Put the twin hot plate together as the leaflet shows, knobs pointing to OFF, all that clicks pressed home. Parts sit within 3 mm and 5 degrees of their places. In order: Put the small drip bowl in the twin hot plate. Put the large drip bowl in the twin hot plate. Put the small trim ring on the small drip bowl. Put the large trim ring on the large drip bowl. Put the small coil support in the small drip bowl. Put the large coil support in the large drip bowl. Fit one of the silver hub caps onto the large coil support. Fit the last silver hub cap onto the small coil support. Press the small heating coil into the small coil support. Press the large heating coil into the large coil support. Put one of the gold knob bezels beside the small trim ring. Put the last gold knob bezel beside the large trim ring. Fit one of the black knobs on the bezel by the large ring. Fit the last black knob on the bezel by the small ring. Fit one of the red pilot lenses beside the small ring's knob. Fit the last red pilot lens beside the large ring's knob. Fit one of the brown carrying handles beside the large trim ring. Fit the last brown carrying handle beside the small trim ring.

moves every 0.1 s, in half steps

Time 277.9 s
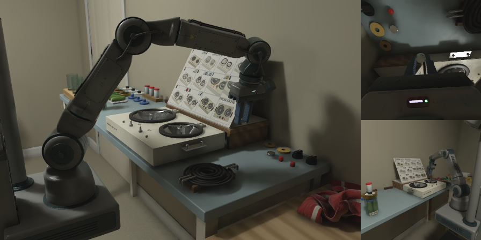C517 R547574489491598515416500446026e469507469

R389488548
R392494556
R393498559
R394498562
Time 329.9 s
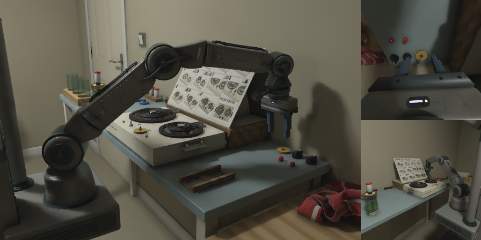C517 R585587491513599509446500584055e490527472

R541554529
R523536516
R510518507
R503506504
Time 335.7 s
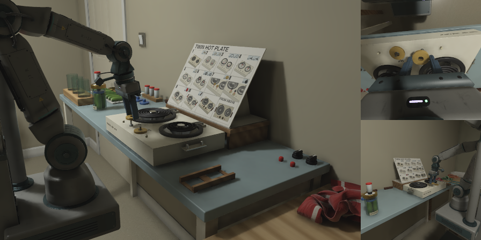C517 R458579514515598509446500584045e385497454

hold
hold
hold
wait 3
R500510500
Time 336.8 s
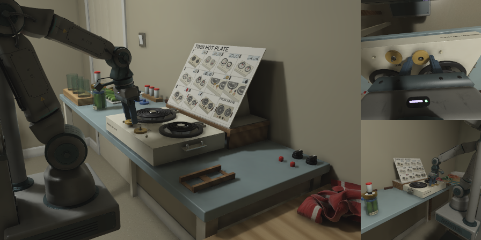C517 R457584515514599509446500584045e387496454

R500512500
R498508499
R500508500
hold
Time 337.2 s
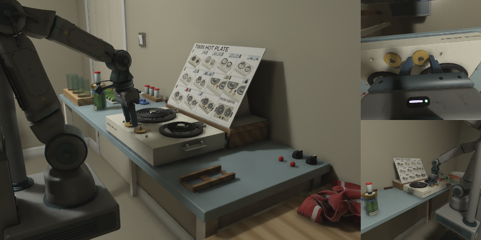C517 R457586515514598509446500584045e388496455

hold
hold
R500500500500500500510
hold
hold
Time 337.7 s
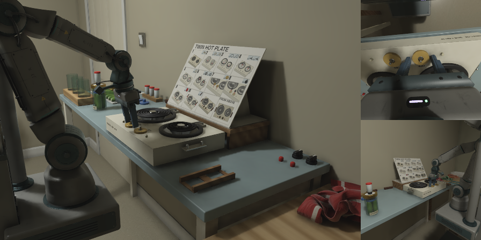C517 R457586515514599509446500584055e388496455

hold
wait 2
R500488500
R504474497
R520462492
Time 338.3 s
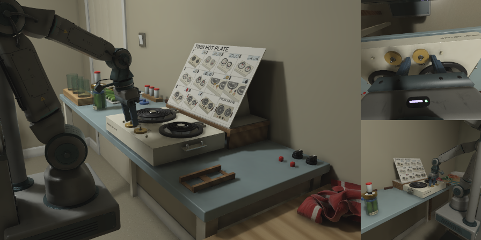C517 R457583515514599509446500584055e387496454

R543456485
R575464474501500498500
R600476464
R616488459502500496500
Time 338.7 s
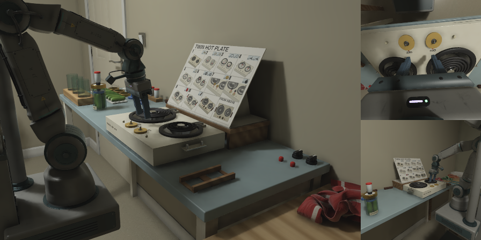C517 R472576509515598510446500584055e393494456

R621494457502500496500
R621498457502500496500
R622500455503500495500
R622500455503500495500
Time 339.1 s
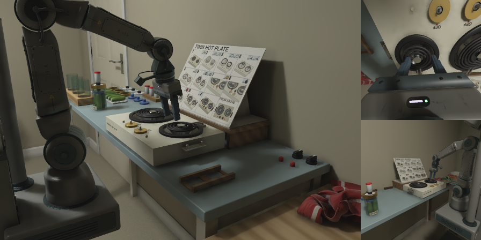C517 R497575500517598512445500584055e410492461

R621500457503500495500
R624502461503500495500
R624500461503498495500
R624500465503498495500
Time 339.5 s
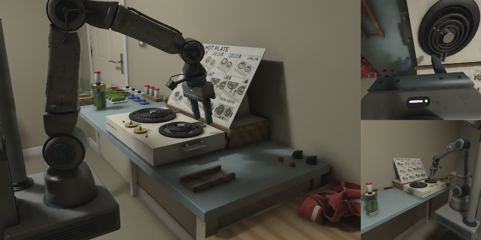C517 R523575490520597514445500583055e430492464

R626500471503500495500
R628500476504500493500
R630500481504500493500
R629500487504500495500
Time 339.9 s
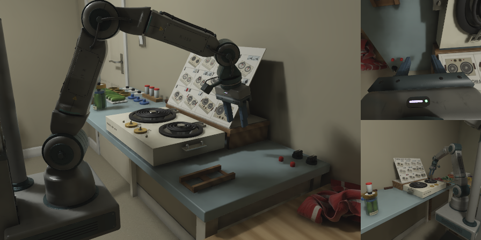C517 R550575484524596515445500583055e452498466

R629500496504500495500
R631502502503500495500
R629508505503500495500
R625524508503500495500
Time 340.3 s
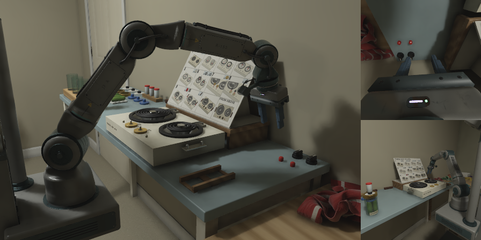C517 R578575483526595517444500583055e476512466

R616542508
R590560508504500497500
R559572507504500497500
R530560503
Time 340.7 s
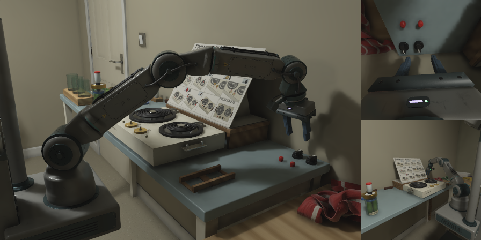C517 R597587484527594519444500583055e494531467

R512544503
R502524501
hold
hold
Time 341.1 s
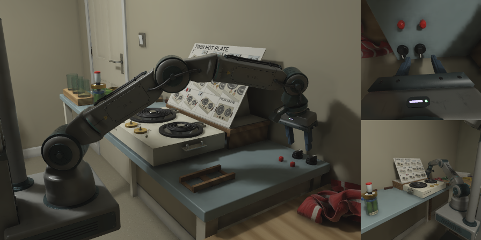C517 R599593484528594519444500583055e495533467

hold
hold
R498510499500502500473
R499522497
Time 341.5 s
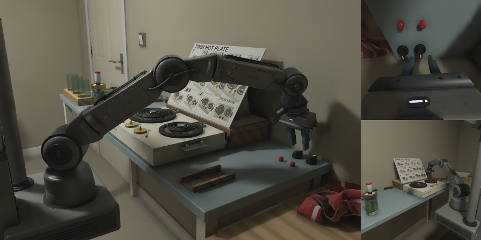C517 R599595484528594519445500583028e495533467

R499526497500502500500
R499522497
R498514499500502500500
R500510500
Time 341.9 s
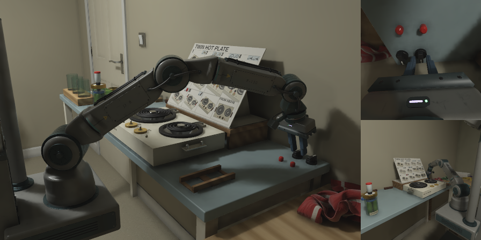C517 R599599483529594519446500584028e495533467

hold
hold
hold
R500500500500500500472
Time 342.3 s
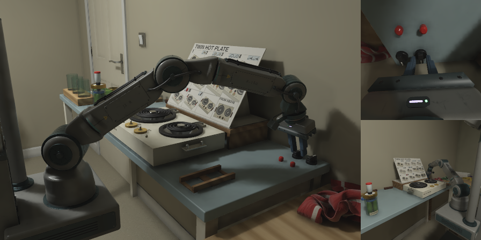C517 R599599483528594519446500584025e495533467

hold
hold
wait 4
Re497500514
Re498500528
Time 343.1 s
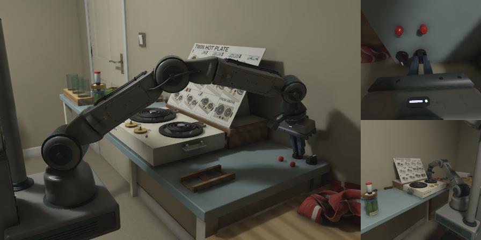C517 R599599483529594519446500584012e495533468

Re498502532
Re498504532
Re498506532
Re498508532
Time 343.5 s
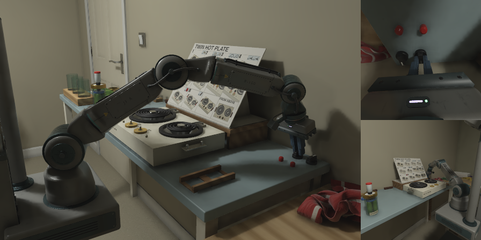C517 R599599483529594519446500584012e495534475

R500498500e498510530
R500486500
R498470499
R496448498
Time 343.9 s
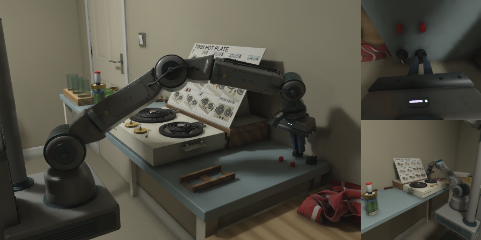C517 R599596484529594519446500584012e494534478

R487430498
R462418499
R434412499
R403430497
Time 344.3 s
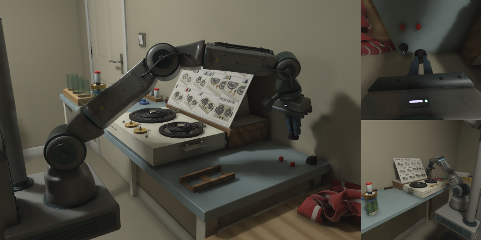C517 R591580483529594519446500584011e486524478

R385456497
R374478498
R370490501e381422497
R370498505
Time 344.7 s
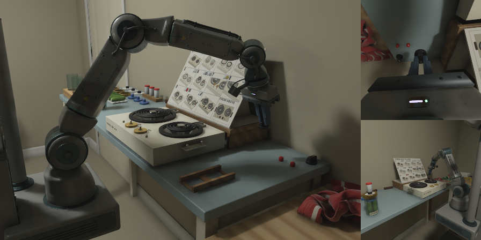C517 R565574483529594519446500584011e462504478

R370500510
R370500514497500501500
R372500520
R375500528
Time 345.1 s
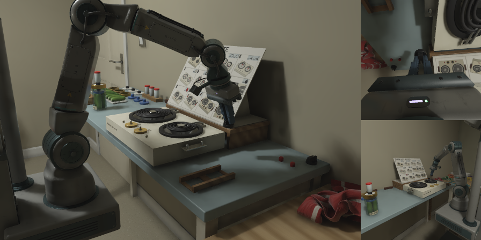C517 R538574487529594518446501584012e437494471

R377500533
R377500538
R380500541
R380498541
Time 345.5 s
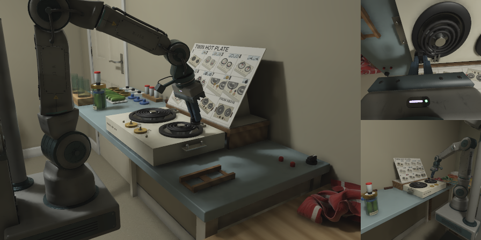C517 R512574495529594518446500584012e416491456

R379498543
R379500543500498500500
R380500544
R380500544
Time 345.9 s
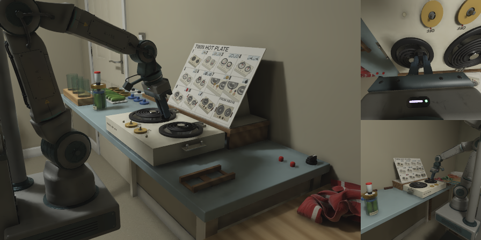C517 R486574504530594518445501584011e401494443

R382500545
R392502538
R408504533
R434508526e491508482
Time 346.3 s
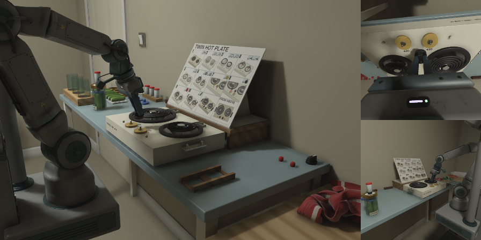C517 R463575512530594518445501584011e392498436

R457510519e508504484
R479508510e512500490
R494502504
hold
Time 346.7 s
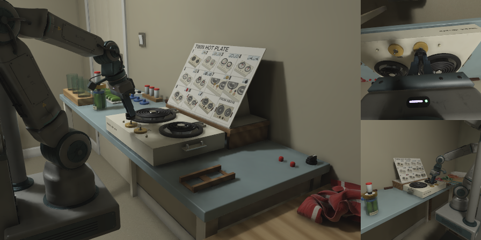C517 R457576515529594519445500584011e393498433

hold
hold
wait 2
R500504500
R500508500
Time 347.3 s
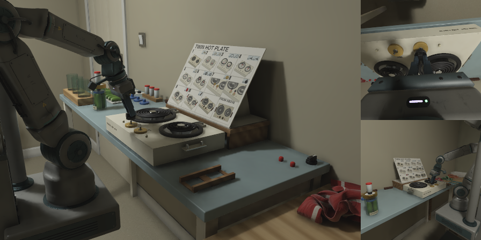C517 R458577515529594519445500584011e393498434

R500508500
R500506500
R500508500
R500510500
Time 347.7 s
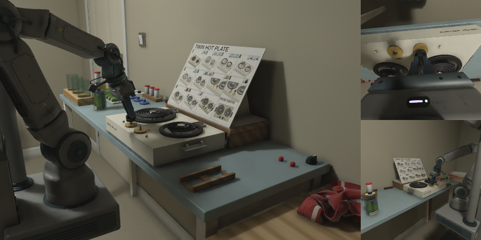C517 R458578515529594519445500584011e394498434

R500508500
hold
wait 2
R500502500
R500506500
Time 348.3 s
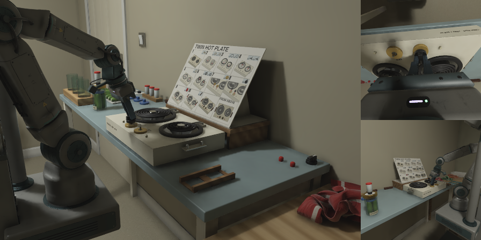C517 R458579515529594519445500584011e394498435

R500510500
R500510500
R500510500
R500512500
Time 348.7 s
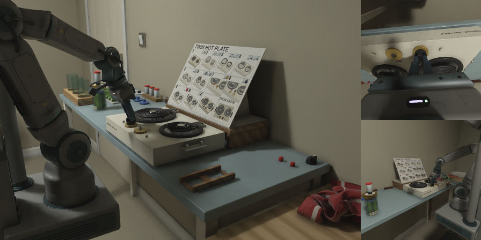C517 R458581515529594519445500584011e394498435

R500516500
R500522500
hold
hold
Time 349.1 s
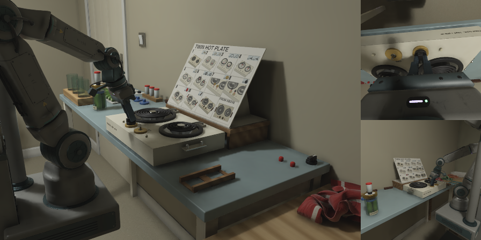C517 R458581515529594519445500584012e394497435

R500510500
R500502500
R500498500
R500496500
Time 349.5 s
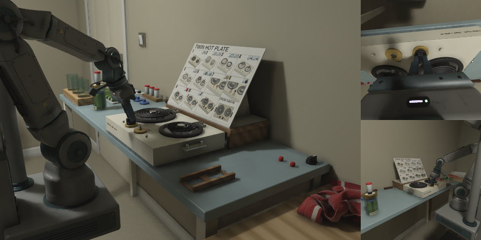C517 R458581515528594519445499584012e394498435

hold
hold
R500500500500500500500
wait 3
R500500500500500500513
hold
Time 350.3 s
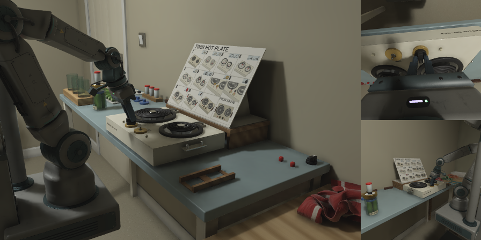C517 R458581515528594519445499584025e394498435

hold
hold
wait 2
R500482500498500499504
R505466498
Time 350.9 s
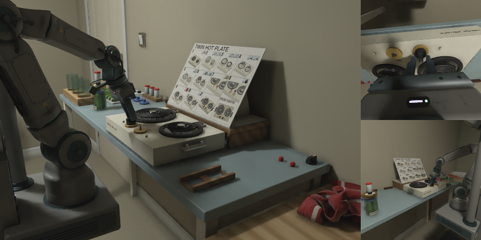C517 R458579515529594519445500584028e394498435

R533466492
R566480483
R596492476
R615496470
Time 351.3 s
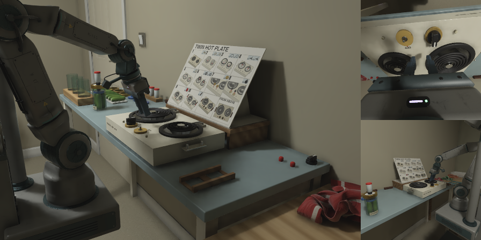C517 R473575511528594519445500584028e397496438

R623498467
R628500467
R629500465
R630500466
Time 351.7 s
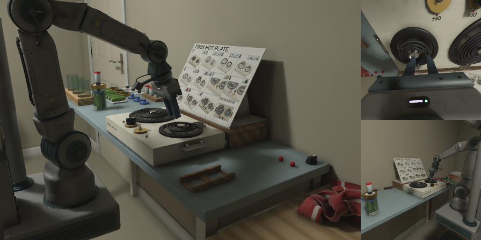C517 R500575503528594519445500584028e409492449

R629500465
R628500467
R628500467
R630502466
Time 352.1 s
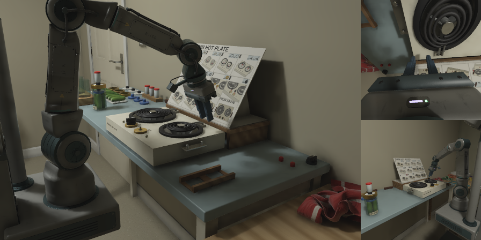C517 R527574495528594518445500584028e426492465

R630502466
R629500465
R628500467503500499500
R628502467
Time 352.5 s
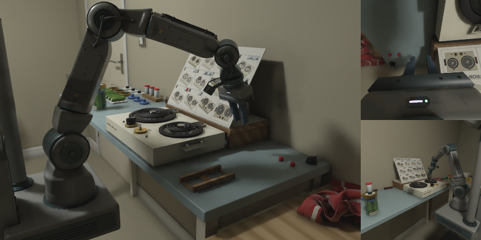C517 R554574488528594519445500584028e449498478

R628502467
R628500467
R629502465
R628508467
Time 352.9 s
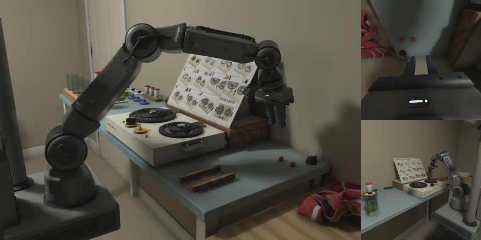C517 R581575480528594519445500583028e475513479

R615518470
R602528474
R585544477
R567564482
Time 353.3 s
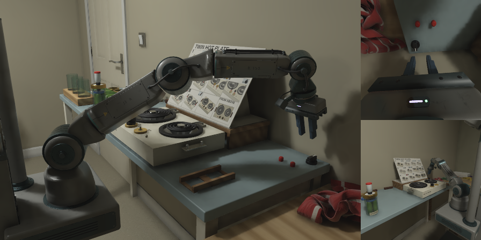C517 R602583474528594519445500583028e496536471

R545568491
R522556495
R507534499
hold
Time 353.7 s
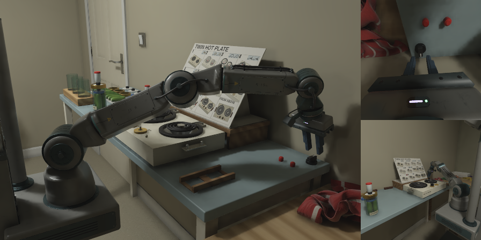C517 R606593473529594519445500584028e502545469

R499502502500498500500
hold
R500500500
hold
hold
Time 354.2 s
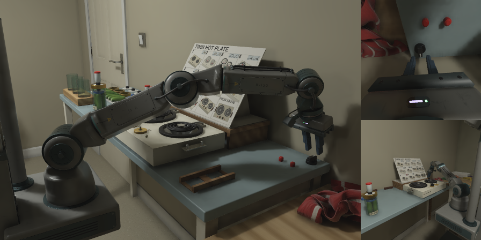C517 R606593473528594519444500583028e502545469

R499510497
R497522496
R496526498
R498520499e498500513
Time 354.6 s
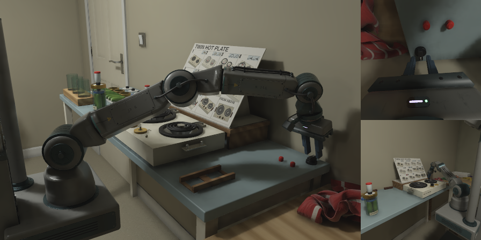C517 R606597473528594519444500583028e501544470

R500516500e499504511
R500512500
R500506500
hold
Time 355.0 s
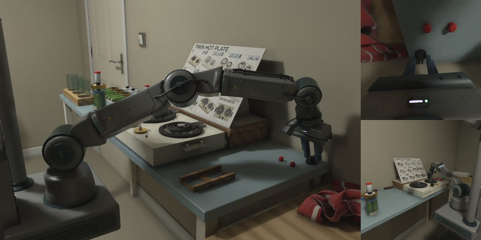C517 R606599473528594519444500583028e502545471

hold
R500500500500502500472
hold
hold
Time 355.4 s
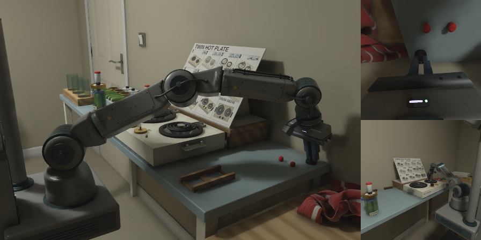C517 R606599473529594519445500584012e502545471

hold
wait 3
Re502506510
Re502510519
Re502512519
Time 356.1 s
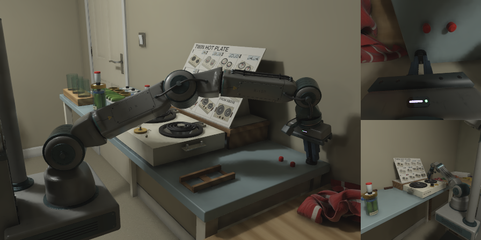C517 R606599473528594519445500583012e502546473

R500498500e503510517
R501490498e500508509
R500476500
R496456500
